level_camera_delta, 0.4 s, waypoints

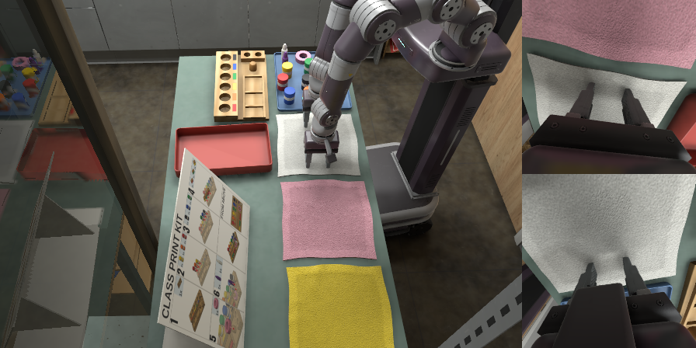R 174 1100 999, 0 100 -1, -100 0 0, 50. L 171 1103 839, 0 100 0, -100 0 -1, 50. Base. Camera 1120, 0 81 58, 100 0 0

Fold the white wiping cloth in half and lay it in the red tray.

R500506500501500499500 L500504500501500499500
